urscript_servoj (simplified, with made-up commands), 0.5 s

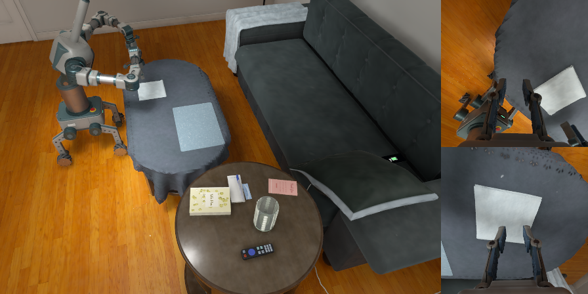R joints 111 20 -84 108 79 -91 -106, 517 12 141, 6 8 -99, -24 97 6, 33. L joints 113 66 -83 128 84 -88 -70, 490 263 153, 7 -4 -100, 75 -66 8, 32. Torso joints 27. Base. Camera 591 -1987 1521, 18 63 -75, 97 -26 1
right: servoj([1.9410, 0.3485, -1.4601, 1.8894, 1.3749, -1.5842, -1.8557])
right: rq_move(167)
left: servoj([1.9684, 1.1532, -1.4487, 2.2298, 1.4705, -1.5287, -1.2201])
left: rq_move(170)
set_torso([0.027])
set_base([0.000, 0.000, 0.0000])

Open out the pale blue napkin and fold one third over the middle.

right: servoj([1.8487, 0.1354, -1.6075, 1.6786, 1.2980, -1.5108, -2.3120])
left: servoj([1.8367, 1.1210, -1.5262, 2.1925, 1.3489, -1.4640, -1.2670])
set_base([0.000, 0.000, 0.0002])
